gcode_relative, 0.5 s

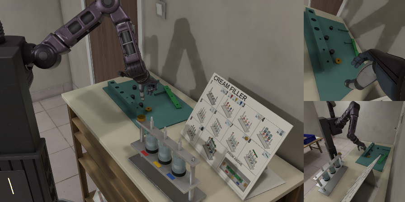R 120 -542 146, 0 0 -100, 85 -52 0, 40, tips 12 13 104, 20 66 105, 6 66 106, -9 34 55, -18 33 49. Base. Camera -1102 -491 862, 85 -5 -52, -7 -100 -1

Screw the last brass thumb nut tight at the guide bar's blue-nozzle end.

G91 G1 X70.1 Y-8.5 Z-81.0 A-0.1 B0.3 C26.2 S40.4
